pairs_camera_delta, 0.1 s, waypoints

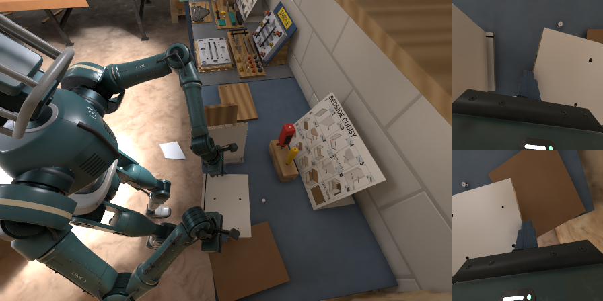R -8 301 707, 34 55 76, -3 82 -57, 0. L -5 88 852, 34 51 79, 0 84 -54, 0. Base. Camera 1712, 1 -53 -85

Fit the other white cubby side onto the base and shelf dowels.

R: position x=+0 y=-4 z=+1 rotation rx=+0.8 ry=-0.3 rz=-1.0 grip=+1 | L: position x=+0 y=+3 z=-5 rotation rx=-1.2 ry=+0.1 rz=-0.1 | base forward=-115 left=-29 turn_left=+2.7
